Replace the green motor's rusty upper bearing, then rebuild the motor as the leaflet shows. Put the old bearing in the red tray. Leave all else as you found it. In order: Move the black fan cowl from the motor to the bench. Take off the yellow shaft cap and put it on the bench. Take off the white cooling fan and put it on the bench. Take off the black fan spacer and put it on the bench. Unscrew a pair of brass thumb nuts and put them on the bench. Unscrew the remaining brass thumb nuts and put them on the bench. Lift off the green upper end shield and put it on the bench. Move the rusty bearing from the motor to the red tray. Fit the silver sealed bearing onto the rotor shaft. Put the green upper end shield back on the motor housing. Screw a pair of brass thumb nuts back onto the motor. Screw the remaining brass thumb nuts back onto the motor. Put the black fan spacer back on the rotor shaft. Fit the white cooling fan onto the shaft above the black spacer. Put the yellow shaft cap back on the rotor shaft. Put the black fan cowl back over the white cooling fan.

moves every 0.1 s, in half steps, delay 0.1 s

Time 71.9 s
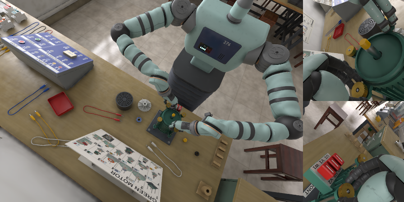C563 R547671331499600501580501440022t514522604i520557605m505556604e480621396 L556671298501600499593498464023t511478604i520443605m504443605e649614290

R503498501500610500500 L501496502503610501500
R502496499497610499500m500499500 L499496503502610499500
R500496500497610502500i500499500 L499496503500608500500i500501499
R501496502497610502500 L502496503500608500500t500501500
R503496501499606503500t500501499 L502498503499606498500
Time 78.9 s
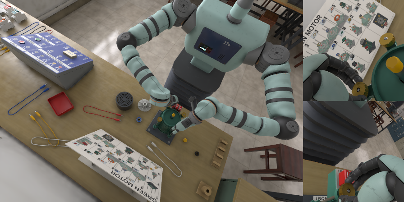C563 R547671331500600500593500537017t514525604i520555605m505555604e488619380 L556670298500600500580500561017t512475604i521446605m506446605e645616290

hold
Rt500516495m499493498 L501496502t504482494i498508498
Rt500508498i499496499m500497499 Lt502491498i499504499m500503499
R503496501500498500500t499500500i500501500m501500500 Lt499500500i500501500m500499500
R503496501500526500500t500499500m501501500 L501498502500526500500t500501500i500499500
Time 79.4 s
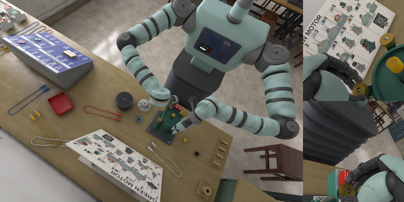C563 R547670331500600500593500538018t514524604i520555605m505555604e488619380 L556670298500600500580500560018t512476604i521446605m506446605e646616290

R501498502498572501500t500499500i500502500m500502500 L502500503501572497500t500501500i500498500m500498500
R501498502498598501500 L502498503501600497500t500501500i500498500m500498500
R500498504500604500500 L501496502500604500500
R500496504499606498500 L500496500501604502500
R500498504497606499500 L500496500501606502500
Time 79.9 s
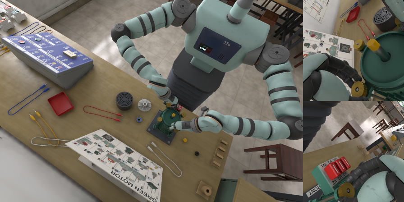C563 R547671331498600501593502463022t514522604i520557605m506557604e481618392 L556671298502600499599498489023t512478605i521443605m506442605e650613289

R502498503498606501500m500499500 L500496500502608503500
R504496502498608501500 L499496503503610501500
R503496501497610499500 L499496503502610499500
R502496499496610500500m500499499 L499496503502610499500t500501500
R502496499497610502500m500499499 L500496504502610499500
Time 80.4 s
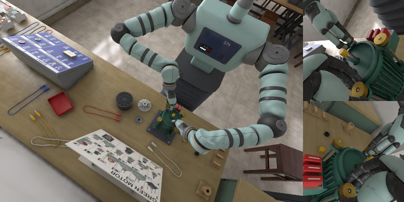C563 R547671331500600502516502401022t514522604i520557605m506557605e480620395 L556671298500600500541500409024t512478605i521443605m506442605e635618292

R503496501498610501500 L502498503499610498500
R503494501498584504500 L501496502497584499500
R502494499498538504500t500500499 L501496502499540498500
R503496501499510503500
Rt500501499 Li499499500m500499500
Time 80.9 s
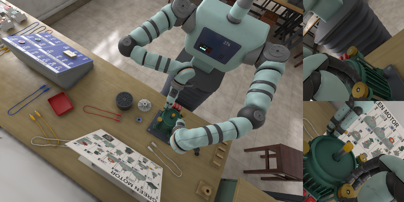C563 R547670331501600500449500414023t514521604i520557605m506556604e490624380 L555671298500600501473500404024t512479605i521443605m506442605e614617299

hold
Rt498498501i500496500m500498502 Lt500495500i499504500m500504500
L503496501500502500500
R503498501500502500500i500498500m500499501 Li500504500m500504500
Rt500507499i499498499m500498499 Lt501494498i500502499m500501499
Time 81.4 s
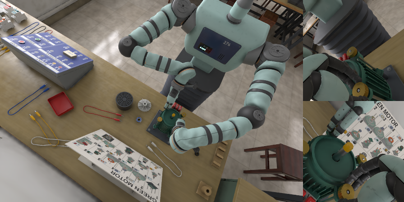C563 R547670331500600500448500414022t513519604i520554605m506555606e490624380 L555670298500600500472500404021t512477605i520444606m506444605e614616299

R502498503500476500500t501515496i499495498m500495497 L504498502498476501500t502487496i499505498m499504498
R502498503500430500500t502516496i499494498m499494497 L504498502498432501500t502481493i499508497m499507496
R501498502500402500500t501515496i499493498 L502498503500402500500t503482494e588508468
R501496502500392500500t501516496i499492498m500494498 L502496503500392500500t503482494i499509497m500508497
R502496503500390500500 L502496503501390502500i498509498m500507498
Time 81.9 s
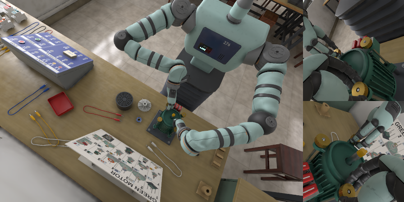C563 R547671331499600502500502400017t513524604i520554605m505554604e484624389 L556671298501600499526499404018t512475604i520445605m505445604e625618294

R501498502499390498500t500517495i499491497m500492497 L501496502500390504500i498508498
R501498502501390497500 L503496501499390503500
R498496501501392497500e502478487 L503498501501390502500
R499496498500394496500 L502498503501394502500
R500498500501398497500 L502498503499400503500
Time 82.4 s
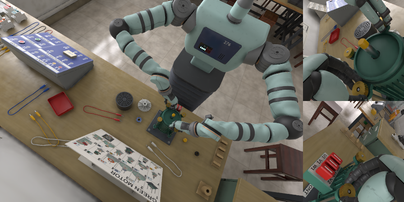C563 R547671331498600501587502450017t512524604i520554605m505554605e479615395 L556671298502600499597498475018t512475604i520444605m505445604e648613290

R500496500501400497500 L502498503499400503500
R502496499502396499500 L502498503499396503500
R502496499500408500500 L499496503499408503500
R503496501500450500500 L498496501498450504500
L498496501498486501500
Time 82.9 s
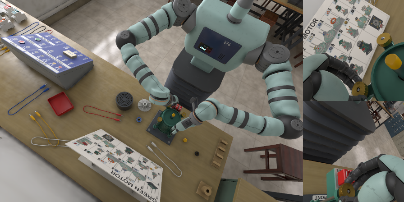C563 R547671331500600500594500535017t513524604i520554605m505554605e487618381 L556670298500600500581500558018t512475604i520445605m505445605e646612289

R501496502500498500500
hold
Rt500515495i498491498m500493498
Rt500508498i499495499m500496499 Lt502489497i499505499m500504499
Rt500501500i500499500m500499500 L501496502500498500500t500498500i500501500m500501500
R501498502500516500500t500499500i500501500m500501500 L501498502500514500500t500501500i500499500m500499500
R500498500501558502500t500499500i500502500m500501500 L501500502499560498500t500501500i500499500m500499500
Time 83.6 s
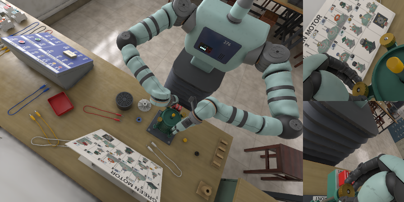C563 R547670331500600500593500538018t513523604i520554605m505554605e488618380 L556670298500600500579500561019t512476604i519444605m505445605e645612290

R501498502501592502500t500499500i500502500m500502500 L502498503501594497500t500501500i500498500m500498500
R501498502497598499500m500502499 L502496503500598500500
R499498503497596499500 L501496502501596502500
R500496504498598501500t500499500 L499496498501598502500m500500499
R502496503498602501500i500500499 L499496498501600502500
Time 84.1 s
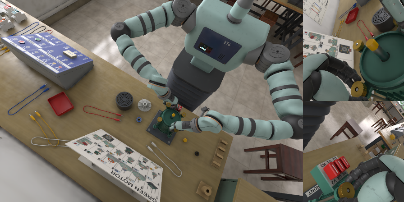C563 R547671331499600501593502463023t513521605i521557605m505557604e480616393 L556671298502600499599498488023t512478605i520442605m505442605e649609289

R502498503499604498500 L501496502503604501500i500501500
R504498502499606498500 L499496503503608501500t500501500
R503496501496610500500 L499498503502610499500
R500496500497610502500 L502498503501608497500
R500496500497610502500i500500501 L502496503499608498500
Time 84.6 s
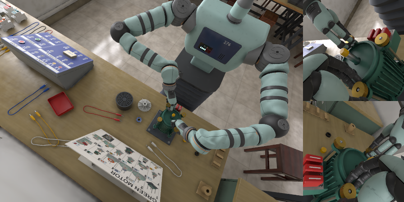C563 R547671331500600502518502402024t513520605i521557604m505557604e480619394 L556671298500600500543500409024t512479605i520443605m505442604e633617292

R503494501497604502500i500501501m500501501 L501496502499604498500t501501500i500499500m500500501
R504494500498566504500 L501496502499566498500e434502530
Ri499501500 L502496503497524499500m500499501
R503496501499504503500
L503496501
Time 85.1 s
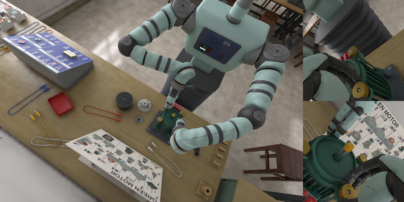C563 R547671331500600500449500414025t513520605i520558605m505558605e490623379 L555670298499600501473500404025t512480605i520442605m505442605e614617299

hold
R501498502t500503500i500499500m500498500 L501498502t500497500i500502500m500502500
R502498503500502500500t500506500i500496500m500495500 Lt500495500i500505500m500505500
R502498503t500501500 L501498502499502498500t500499500i500501500m500501500
Rt500502500i500501500m501500500 Lt501494499i500502499m500502499
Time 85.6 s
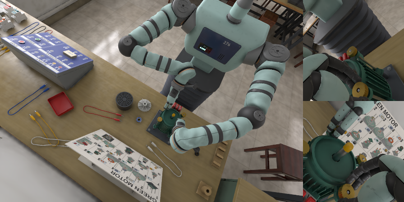C563 R547670331500600500448500414022t513521605i520557605m505556605e490622379 L555670298500600500473500404022t513478605i520444606m505444605e614617299

R501498502500496500500t500508497i500498499m500498498 L504498502500496500500t501487496i499505498m500505497
R501498502502460499500t501516495i499495498m500494497 L504498502500458500500t502481494i499509498m500508497
R501498502502416499500t502520494i499492498m499492497e455500569 L502496503500416500500i499508498
R501498502500396500500t501518494 L502496503498396501500t502482494i499509497m500508497
R501498502500390500500 L502496503499392503500
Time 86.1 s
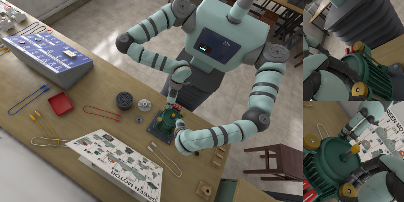C563 R547671331500600502477501403018t514524604i520555605m505554604e485623386 L555671298501600499504499400018t512476604i520445605m505445604e622618295

R501498502499388498500 L503496501501390502500i499508498
R501498502498390497500i499492498 L503496501501390502500t503481494i499507498m499507498
R500498500499394498500t500516495 L503498501499394503500
R500496500501396497500 L503498501499396503500
R502496499501398497500 L501498502499396503500
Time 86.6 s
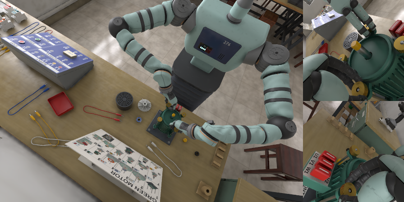C563 R547671331498600501573502432017t514525604i520555605m504555605e478613396 L556671298502600499588498453017t512475604i520446605m505446605e646617290

R502498499501398497500 L502498503499398503500
R503496501501396497500 L500498504499396503500
R503496501502394499500 L499498503499394503500t504483494i498509497
R503496501502424499500 L500496500498426504500
R503496501500468500500t499516494m501493497 L500496500498470501500
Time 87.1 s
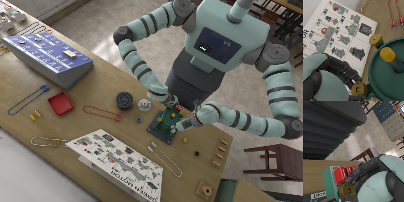C563 R547671331500600500597500524017t514525604i520555605m504554605e486616382 L556671298501600500587499549017t511475604i520445605m505446605e647614290

hold
hold
R504498502501500502500t498511497i499495498m500496498 L500496500498498501500t502488497i499505499m500504499
R504498502501506502500t500503500i500499500m500499500 L500496500500506500500t500497500i500501500m500501500
R501496502500544500500t501500500i500501500m500501500 L501498502499546498500t500501500i500499500m500499500
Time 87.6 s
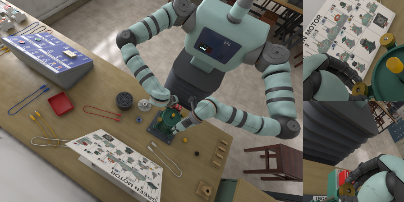C563 R547671331500600500593500538017t514524604i520554605m505554604e488616379 L556670298500600500579500561018t512476604i520446605m505446605e645615290

R501496502500586500500t500499500i500502500m500502500 L502500503501588497500t500501500i500499500m500498500
R499498503498600501500i500502500m500502500 L502498503501602497500t500501500i500498500m500498500
R500498504498600501500 L501496502500600500500t500502500m500499500
R500498504500602500500i500501500 L502496499501600502500
R500498504500602500500 L500496500501602502500
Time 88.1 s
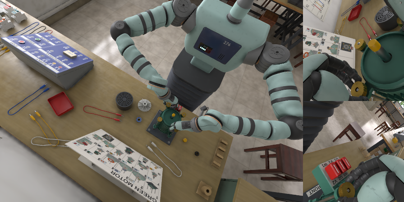C563 R547671331498600500594502467022t514522604i520557605m505556605e480613392 L556671298502600499600498493023t512478605i520443605m504443605e650611289

R502498503497602499500 L498496501503604501500m500500499
R504498502497602499500 L501496502503604501500
R503496501498606501500m499500500 L499496503503606501500
R500496500497610502500 L499496503502608499500
R500496500497610502500 L501496502499608498500m500499501
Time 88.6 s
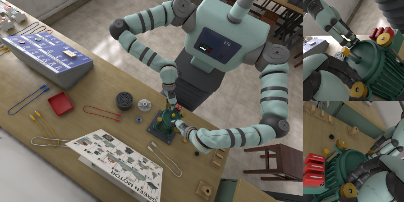C563 R547671331500600502524502403022t514522604i520558605m505557605e480615393 L556671298500600500548500412024t512479605i520443605m504443604e635618292

R502496499497608502500 L502498503497608499500m501499501
R502496499498578504500 L501498502499578498500
R503496501498534504500 L501496502499534498500i500499500
hold
R503496501499502503500t501500500
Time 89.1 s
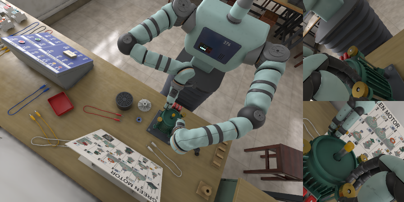C563 R547671331501600500449500414023t514522604i520558605m504557605e490620379 L555671298499600501473501404025t512479605i520442605m505442605e614617299

hold
Rt499500500m501500500 Lt500499500m500501500
Rt498504500i500496500m501496500 L503498501499502498500t500495500i500504500m500505500
R499498503500502500500
Rt499500500i500498500m500499500 Lt500499500i500504500
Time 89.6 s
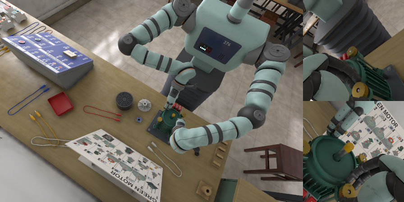C563 R547670331500600500449500414022t514522604i520557605m505556605e490619378 L556671298500600500472500404023t512478605i520442605m505443605e614616299

R501496502t500507498i499499499m500499499 Lt501495499i499501500m500502499
R501498502503472501500t500514496i499496499m500495498 L503498501498472501500t501487496i499503499m500505497
R501498502503426501500t501516495i499494498m500494497 L503498501498426501500t502480494i499507498m500509496e564504471
R500496500500400500500t500513496i499495499m500495498 L501496502500400500500t502481494
R501496502499392498500t500514496i499495499m500495498 L501496502501392502500t503481494i499508498m499510497
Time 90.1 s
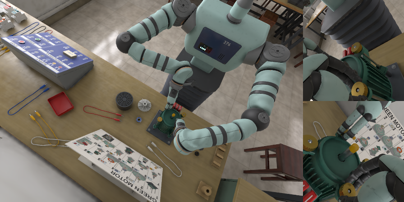C563 R547671331499600502472501404018t514524604i520555605m505555604e486620384 L556671298501600499498499400018t512476604i520445605m505445605e620617296

R501498502499390498500t500516495i499494498m500494498 L504496502501392502500
R501498502499392498500t500516495i499493498 L504496502499394503500
R501496502501396497500 L501498502499396503500
R500496500501398497500m500493497 L503498501499396503500e552458490
R499498498501400497500 L503498501499398503500
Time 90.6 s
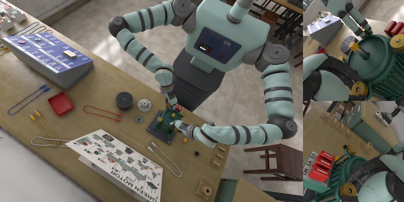C563 R547671331498600502567503426017t513525604i520555605m505555605e478611395 L556671298502600499584498446017t512475604i521445605m505446605e645615290

R499496498500402496500 L502498503501404502500
R502496499501402497500 L500498504501406502500t502483494e504518502
R503498501501398497500 L499498503499400503500
R503496501501404497500 L500496500498404504500
R503496501500442500500 L500496500497442502500
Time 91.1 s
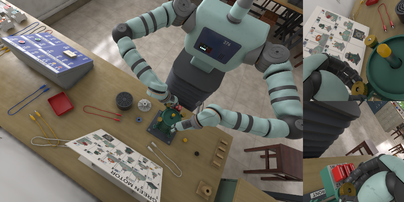C563 R547671331500600500599500513017t514525604i520555605m505555604e484614384 L556671298501600500593499538017t512475604i521445605m504446605e648612289

L498496501498480501500
Lt502483495i498507498m500507497
Rt500512496i499494498m500494498
Rt500509498i499496499m500496499 Lt502488497i499504499m500505498
R504496502500498500500t500503500i500499500m500499500 Lt501496499i500501499m500501499
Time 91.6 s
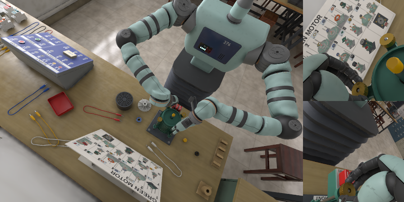C563 R547671331500600500593500537017t514525604i520555605m505555604e488614379 L556670298500600500580500561018t512476605i520446605m504447605e645613290

R502496503500508500500t500499500i500501500m500501500 L501496502499508498500t500501500i500499500m500499500
R501498502500550500500i500502500m500502500 L501498502499550498500t500501500i500499500m500499500
R501498502498588501500t500500499 L502500503501590497500t500501500i500498500m500498500
R499496503498600501500e461478559 L504498502502602499500t500502500i500498500m500498500
R500498504500602500500 L503496501501600502500i500498500m500498500
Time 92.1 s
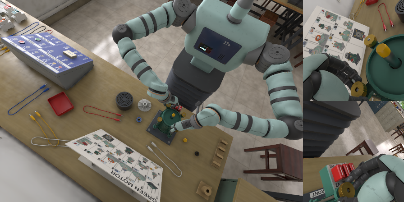C563 R547671331498600500600502493022t514522604i520557605m505557605e483614386 L556671298502600500598498519022t512478605i520443605m504444606e648611289

R499498503498600501500m500499500 L499494498501598502500m500498500
R502496503497598499500 L499494498501598502500
R505496504499600498500e493534523 L501496502503602501500
R503498501497604499500 L499498503503606501500
R500496500496610500500m500499499 L499498503502608499500m501500500
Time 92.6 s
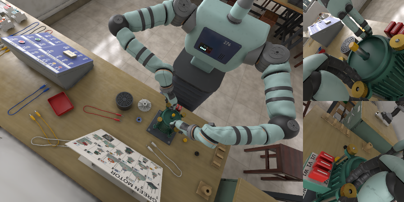C563 R547671331499600503551503414022t514523604i520557605m505557605e478611395 L556670298501600499571499430026t512480605i520441605m504441606e643615290

R500494500496610500500 L500496504502608499500
R500496500497610502500 L500496504499608498500
R503496501498608504500 L502498503499608498500
R504494500498576504500 L503498501499576498500
R503494498498530504500 L503496501497532499500
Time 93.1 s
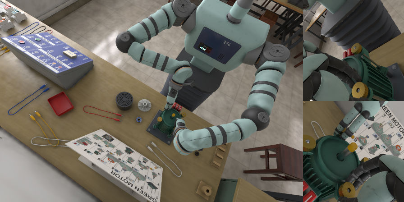C563 R547671331501600501455501411022t514522604i520557605m505556604e487620382 L555670298499600501480501402026t512480605i520441605m505441606e618616297

hold
L502498503499500498500
L501498502
hold
Rt499499500m500502501 Lt501498500i500501500m500502500
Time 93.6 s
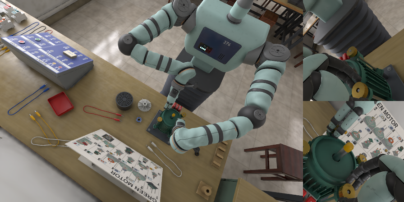C563 R547670331500600500449500414022t514521604i520557605m505556604e490620378 L555670298500600500473500404026t512480605i520441605m505441606e614616299

R501498502500502500500i500496500m500498501 Lt501494500i500505500m500505500
L504498502500502500500
Ri500499500m500499500 Lt500497499i500501500m500502499
Rt500505500 Lt501492497i499502499m500504498
R502498503502468499500t500510498i499498499m500498499 L501498502498466501500t501486495i499505498m500506497e524514490
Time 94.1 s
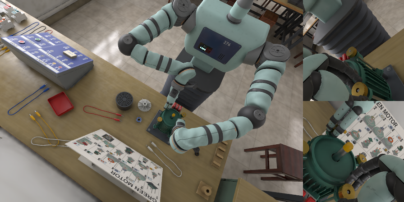C563 R547670331500600500448500414022t513520604i520555605m505555605e490620378 L556670298500600500472500404020t513477605i520444605m505445605e614616299

R502498503502422499500t500508498i500498499m500499499 L501496502498422501500t502484495i499507498m500507497
R501498502500398500500m500498499e447490579 L504496502500398500500m500508497
R501498502499392498500t499507498i500497499 L504496502500392500500
R499498503499390498500t499508498i499496499m500497499 L501496502501392502500
R499496503499392498500t499509498i499495499m500496499 L503496501501394502500
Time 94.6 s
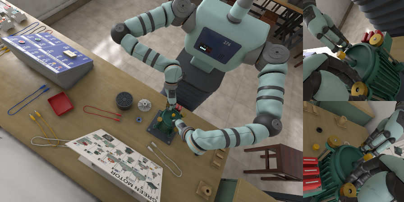C563 R547671331499600502525502403018t514524603i520555605m505555604e481618392 L556671298502600499550498413018t512475604i520445605m506445605e632619293

R500496500499396498500t500511497i499494498m500494498 L503496501499396503500
R499496498501398497500 L503498501499398503500
R499496498501398497500t500512497i499493498m500493498 L504498502499398503500
R500496500500398496500 L502498503501398502500e517486497
R502496499501396497500m500493498 L502498503501396502500
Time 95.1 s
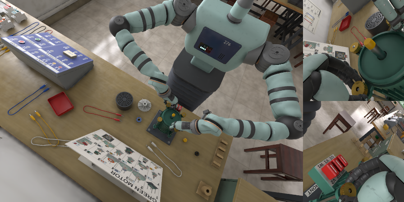C563 R547671331498600501595502468017t514525604i520555604m505555604e480610392 L556671298502600499600498494018t513475604i521445605m506445605e650614290

R503496501502392499500 L499496503498394501500
R503494501499412498500 L498494501498412504500
R503492501499456498500 L499492503498454504500
R501490502 L499492503
R501492502501498502500 L501492502
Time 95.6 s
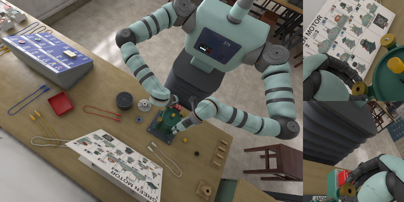C563 R547670331500600500593500537017t514524604i520554604m505555605e488614380 L556670298500600500580500561018t514475604i520445605m506446605e646616290

Rt499508498i499496500m500496499 L501494502
R501496502i499496499
Rm500496498
hold
hold
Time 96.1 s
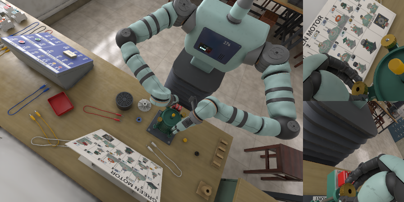C563 R547669331499600500593500537018t513524604i520555605m505555605e488613379 L556669298500600500580500560018t514475604i520445605m506446605e645616290

hold
R501484502 L501488502
R500472504500502500500t499507498i500496499m500496499 L503478501t499487496i499505498m499505498
R492478521500510500500t499505499i500497500m500497499 L510478497500504500500t499489497i499505499m499504499
R483488541500520500500i500498500 L520482490500508500500t499490498i499504499
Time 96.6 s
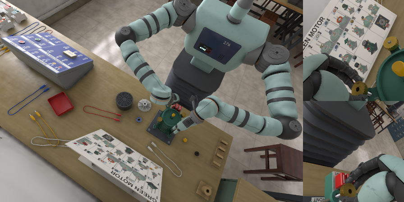C563 R547666332499600500593500536018t513524604i520554605m505555605e487612379 L556667298500600500580500560018t513475604i521445605m505445605e646614290

R476496557500528500500t500505499 L535488484500512500500t500491498
R471502564500534500500 L548496478499518498500t501492498i499504499
R471510564500536500500t501508498i499496499m500495499 L557508470499524498500t501494498i499503499m500503498
R473518563502536499500 L564520466500526500500t500495499i499502500m500503499
R473528560502536499500 L564534466501526502500t500496499
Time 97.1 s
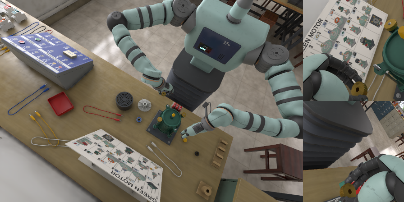C563 R539667347499600500600501506018t512523604i520554605m505555605e477610399 L568667291500600499589500546019t513476604i520444605m505445605e659612290

R475536555500536500500 L556548469502528499500t500494498i500503499
R478546548500536500500 L546562475500528500500t500493498
R479554543502536499500 L537572480500528500500i500504499m500504499
R484558535500534500500 L528576485499530498500
R487562529500534500500t500505499i500498499m500497498 L522578489500530500500t500493498
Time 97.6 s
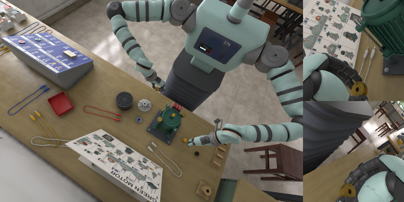C563 R533680361500600501596500471018t513523604i520554605m505555605e472612421 L581684283500600500598500520019t512476604i520445605m505445605e673615294

R491566524500536500500i500497499 L516576492500528500500
R493566519498536501500t501507499m500496499 L511572495498526501500
R495566515498536501500t501508498 L509566499498524501500
R497568511501536502500 L505556501499520498500
R498564508501534502500 L503544501499516498500
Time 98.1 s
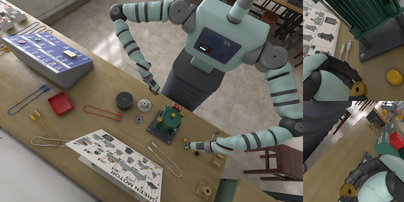C563 R530700366500600501580500440018t513523604i521554605m505555605e474621431 L584705282500600500600500495019t512476604i521445605m505445606e670625295

R499558505498530501500i499496499m500495498 L503536501498512501500
R501544502498522501500 L501528502498508501500
R501532502498512501500 L501520502
R500524500498506501500 L503516501
R502518499t500505499i499498500m500497499 L501512502
